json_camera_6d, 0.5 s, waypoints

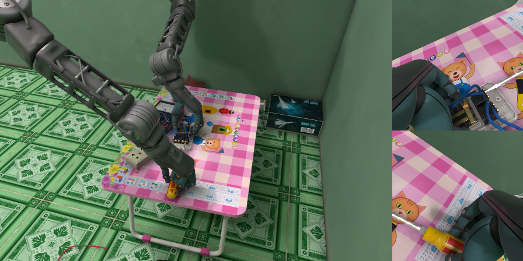R -55 135 813, -18 71 68, 97 26 -2, 22, tips 15 28 124, 24 64 126, 6 65 125, -10 42 56. L -39 -3 991, -22 87 44, -96 -26 4, 35, tips 15 -21 124, 21 -71 125, 4 -71 125, -13 -70 121. Base. Camera 924, 3 -79 -61
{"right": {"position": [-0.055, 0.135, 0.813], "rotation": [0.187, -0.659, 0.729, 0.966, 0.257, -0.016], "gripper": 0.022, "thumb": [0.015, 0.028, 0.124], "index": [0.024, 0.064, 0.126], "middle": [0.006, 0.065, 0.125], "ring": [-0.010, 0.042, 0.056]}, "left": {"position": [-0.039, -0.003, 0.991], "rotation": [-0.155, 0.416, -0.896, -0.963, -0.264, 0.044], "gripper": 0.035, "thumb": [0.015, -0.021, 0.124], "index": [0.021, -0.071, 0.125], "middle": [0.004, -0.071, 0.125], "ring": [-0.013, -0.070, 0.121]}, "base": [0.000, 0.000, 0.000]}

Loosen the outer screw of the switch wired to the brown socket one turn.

{"right": {"position": [-0.055, 0.133, 0.814], "rotation": [0.164, -0.672, 0.723, 0.987, 0.113, -0.118], "gripper": 0.007, "thumb": [0.018, 0.055, 0.115], "index": [0.022, 0.049, 0.121], "middle": [0.005, 0.052, 0.119], "ring": [-0.010, 0.042, 0.056]}, "left": {"position": [-0.040, -0.001, 0.994], "rotation": [-0.153, 0.417, -0.896, -0.962, -0.270, 0.039], "gripper": 0.020, "thumb": [0.017, -0.059, 0.110], "index": [0.020, -0.052, 0.119], "middle": [0.004, -0.064, 0.123], "ring": [-0.012, -0.065, 0.120]}, "base": [0.000, 0.000, 0.000]}
